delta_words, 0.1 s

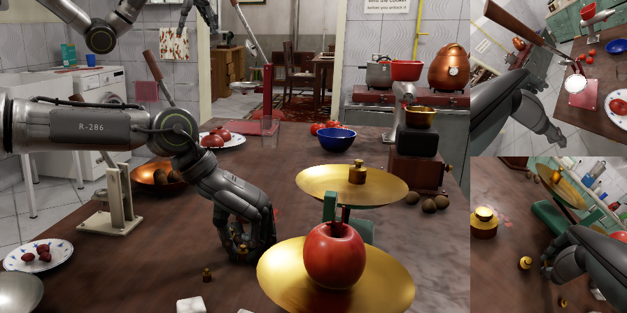R 13 385 630, 1 100 -1, 100 -1 -8, 11, tips 18 38 148, 29 66 150, 7 68 149, -12 48 78, -26 47 70. L -136 37 1550, 0 100 0, -90 0 -43, 114, tips 18 13 147, 25 -124 148, 5 -124 149, -15 -125 145, -33 -123 122. Camera 403, 0 32 95, 100 1 0

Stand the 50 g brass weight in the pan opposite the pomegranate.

R right 0 close 11t501510497i499495498m499497498r500500497l501500498 L right 0 tipaway 0
